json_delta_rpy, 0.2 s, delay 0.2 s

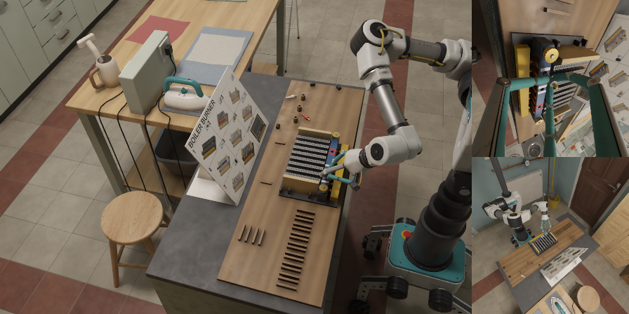R 433 180 103, 53 -24 -81, 76 -29 59, 10, tips 0 -9 197, 12 5 199, -12 5 198. Base. Camera 321 1094 1202, 29 -60 -74, -93 -36 -7

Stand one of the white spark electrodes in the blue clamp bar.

{"arm": {"position": {"x": 0.0, "y": 0.0, "z": -3.2}, "grip": 0.00}}
